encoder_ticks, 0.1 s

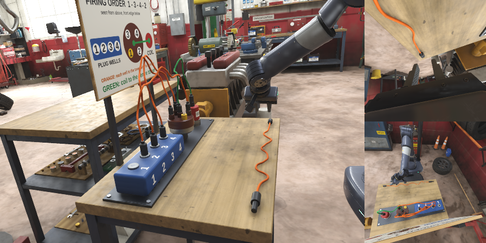R joints 24 25 99 -52 58 -70, 384 -309 899, -13 -67 -73, 97 -23 3, 34. Torso joints 377. Camera 488 740 1221, 20 -93 -32, -98 -17 -10
2323,2332,3177,1453,2703,1253,34,377

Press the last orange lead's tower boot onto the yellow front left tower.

2368,2344,3212,1389,2652,1259,34,377
